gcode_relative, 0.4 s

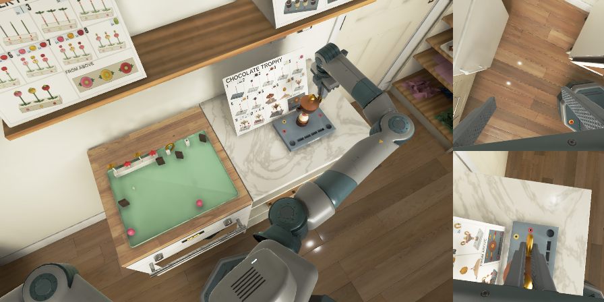R 182 -869 1081, -13 -21 -97, -84 54 0, 11. L 559 554 1072, 0 0 -100, 0 -100 0, 128. Base. Camera 119 8 2063, 25 -38 -89, -85 -52 -2

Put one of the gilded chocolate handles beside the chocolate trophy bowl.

T1 G91 G1 X0.0 Y-0.3 Z-9.9 A0.0 B0.0 C0.0 S7.4
T2 G91 G1 X0.2 Y-0.4 Z0.2
